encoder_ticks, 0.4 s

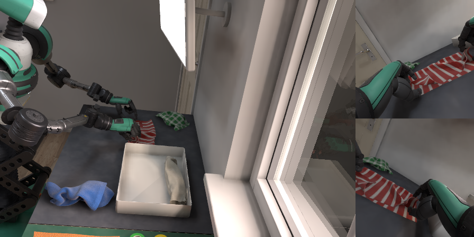R joints 77 49 -95 114 -9 -52 101, 586 -77 41, 51 21 -84, 84 8 53, 16, tips 15 25 124, 15 68 125, 6 44 75, -10 40 66, -21 39 60. L joints 24 39 -39 120 -13 -52 69, 559 109 35, 51 -20 -84, -86 -7 -51, 16, tips 15 -25 125, 15 -68 125, 7 -43 75, -10 -40 66, -22 -39 60. Torso joints 187. Base. Camera 620 -1410 808, 10 89 -44, 99 -4 13
2930,2608,965,3340,1942,1452,3200,16,15,25,124,15,68,125,6,44,75,-10,40,66,-21,39,60,2326,2490,1599,3412,1901,1452,2833,16,15,-25,125,15,-68,125,7,-43,75,-10,-40,66,-22,-39,60,187,0,0,2048

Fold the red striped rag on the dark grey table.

2936,2666,963,3418,1984,1434,3173,20,15,22,124,15,72,125,6,44,75,-10,40,66,-21,39,60,2297,2558,1613,3488,1944,1417,2846,20,15,-22,125,15,-71,125,7,-43,75,-10,-40,66,-21,-39,59,186,0,0,2048
